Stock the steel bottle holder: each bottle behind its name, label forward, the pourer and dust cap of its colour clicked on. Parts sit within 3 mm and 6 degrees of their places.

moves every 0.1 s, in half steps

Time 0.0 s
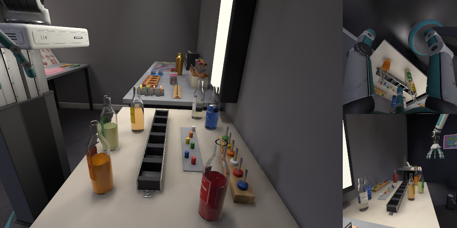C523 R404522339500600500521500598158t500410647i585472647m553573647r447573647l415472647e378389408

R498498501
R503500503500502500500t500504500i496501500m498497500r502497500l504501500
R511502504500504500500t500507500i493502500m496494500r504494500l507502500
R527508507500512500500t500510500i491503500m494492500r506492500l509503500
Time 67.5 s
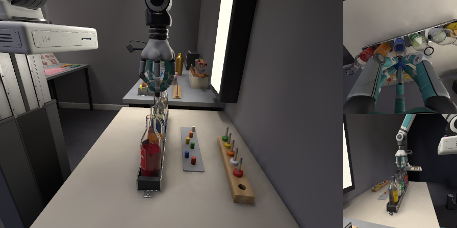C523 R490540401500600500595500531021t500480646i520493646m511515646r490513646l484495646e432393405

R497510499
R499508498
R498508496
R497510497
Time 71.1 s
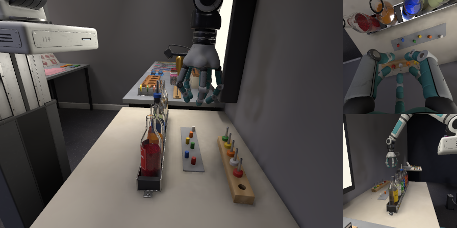C523 R522543378499600501596500530048t500468647i530490647m518526646r481526646l470490647e451410394

R572558450
R572558450499502498500
R570558450
R567560449
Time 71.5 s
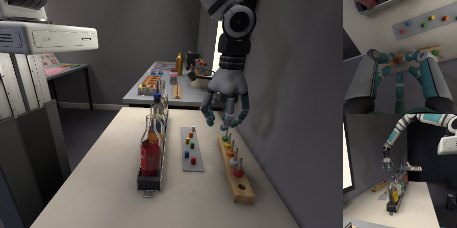C523 R539556367499600501596501529048t500468647i530490647m518526646r481526646l470490647e463429387

R564564453
R555566462499502498500
R541564470
R523546483
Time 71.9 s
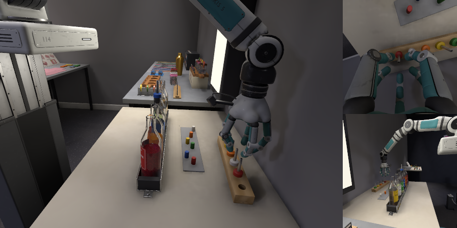C523 R552571358499600501596501528048t500468647i530490647m518526646r481526646l470490647e470452383

R507524492
R501508497
hold
hold
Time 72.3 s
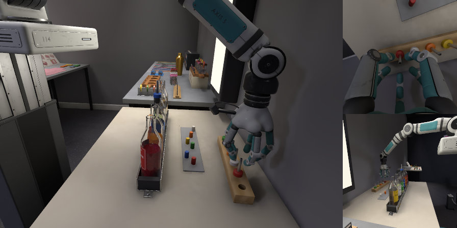C523 R553575357500600500596500528048t500468647i530490647m518526646r481526646l470490647e471457382

R498522501t500501500i498501500m500499500r501499500l502501500
R496546502t500505500i495502500m498496500r503496500l505502500
R496562502499500498500i495502500
R498560501t500505500i494502500m497497500r503496500l505502500
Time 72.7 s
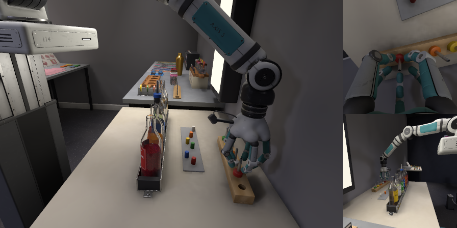C523 R553584358500600500596500528041t500472647i527491647m517523646r483523647l473491647e472464382

R497544499t500505500i494502500m497497500r503496500l505502500
R497520499t500505500i494502500m497497500r503496500l505502500
R497506499t500505500i494502499m498496500r503496500l505502499
Rt500505500i494502500m497496500r503496500l506502500
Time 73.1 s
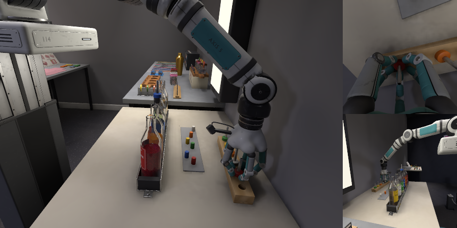C523 R553590358500600500596500528031t500477647i520493647m514520646r487519647l478493647e472470382

R497500499t500505500i495502500m497496500r503496500l505501500
Rt500501500i500500499m497496500r503496500l500499500
Rt500499500i500500499m497496500r503495500
Rt500499499m497496500r500499499
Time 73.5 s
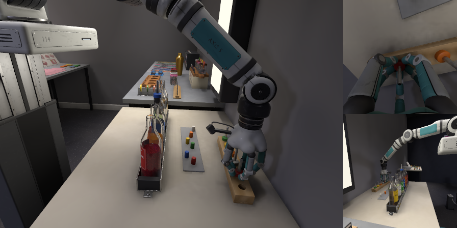C523 R553590358500600500596500528024t500479647i520494647m512516647r489515647l480493647e472470382

Rt500505498i494502498m498497498r503496498l506502498
Rt500511495i487505494m494492494r507491494l513505494
Rt500516493i481506490m490487490r511485490l519507490
R497490499t500516492i480506488m489485489r512483488l520506488
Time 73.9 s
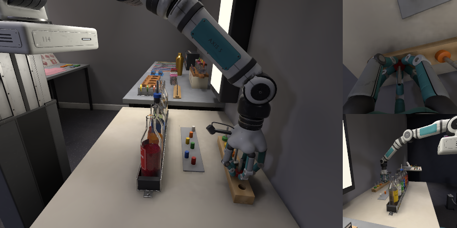C523 R553590358500600500596500528021t500480646i518495647m511515646r490515647l482494646e472470382

R497474499
R494442501
R485416500l519505489
R465406501
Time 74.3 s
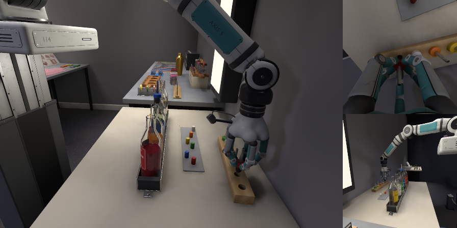C523 R552579358501600500596499528021t500481646i518495646m510515646r490515647l482494646e471457382

R443410500
R428418500
R419426500
R412432501
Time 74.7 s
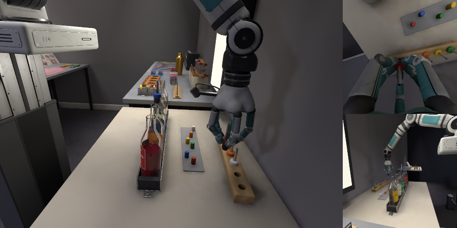C523 R537561358501600500596499528021t500481646i518495646m510515646r490515647l482494646e463431383

R410438500i481504489l520504489
R408440500
R409440502
R408440500
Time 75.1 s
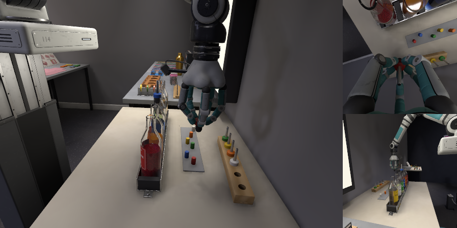C523 R517547358501600500596499528021t500481646i518495646m510515646r490515647l482494646e450411384

R410442500
R408444500
R410452500
R420472499
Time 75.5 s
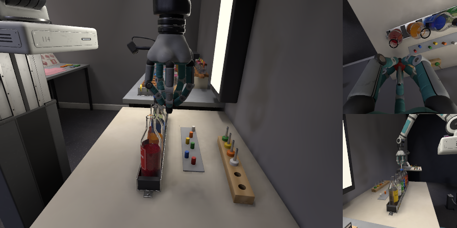C523 R497535358501600500596499528021t500481646i518495646m510515646r490515647l482494646e434397387

R436492501
R463504501
R487508500
R497506499
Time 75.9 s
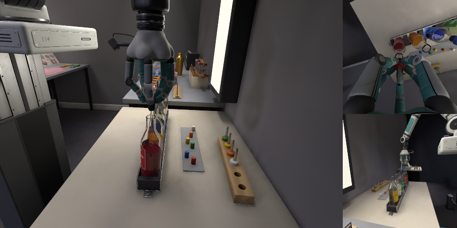C523 R488536358501600500596499528021t500481646i518495646m510515646r490515647l482494646e429394387

hold
hold
hold
R497502499r512484488l520503488
R497506499
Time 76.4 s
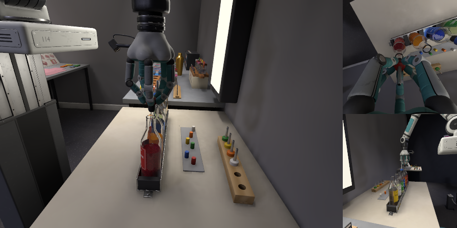C523 R488536358500600500596500528021t500481646i518495646m510515646r490514646l482494646e430395387

R496508500
R495508498
R497510497
R497510499
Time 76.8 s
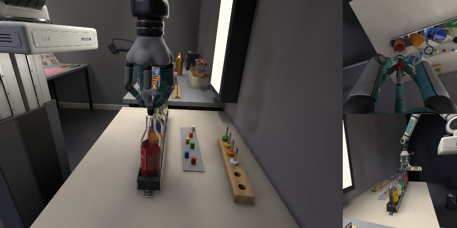C523 R488539358500600500596500528021t500481647i518495646m510514646r490514646l482494646e431396386

R498510501
R498510501
R497510499
R497508499
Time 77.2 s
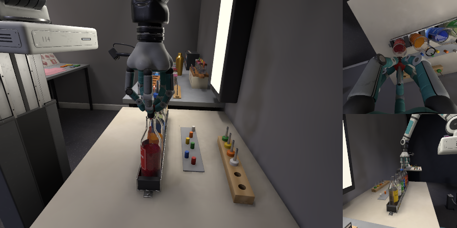C523 R488541358500600500596500528021t500481647i518495646m510514646r490514646l482494646e433397385

R497508499
R498510501
R498510501
R497510499t500514493i480503489m491485490
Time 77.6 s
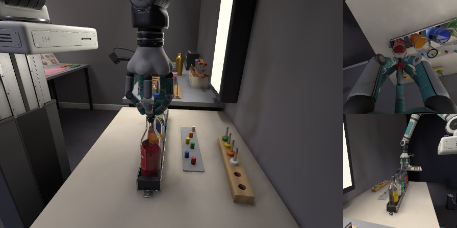C523 R488544358500600500596500528021t500481647i518495646m510514646r490514646l482494646e434398385

R497510499
R497508499
R498508501
R498512501
